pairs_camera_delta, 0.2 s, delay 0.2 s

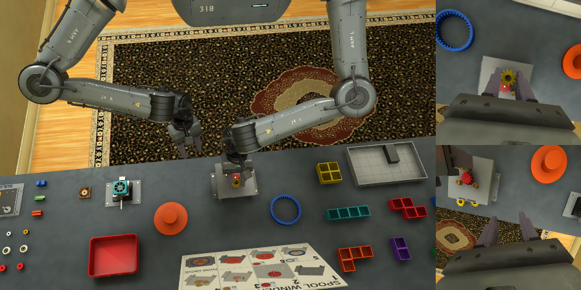R -91 18 1106, 13 67 73, -88 41 -23, 44. L 62 126 1108, 3 73 68, -99 10 -6, 32. Base. Camera 1942, 1 -45 -89

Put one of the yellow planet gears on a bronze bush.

R: position x=+0 y=+0 z=+0 | L: position x=+1 y=+6 z=+10 rotation rx=-0.1 ry=-0.1 rz=+0.1 grip=-20 | base forward=+0 left=+0 turn_left=+0.0
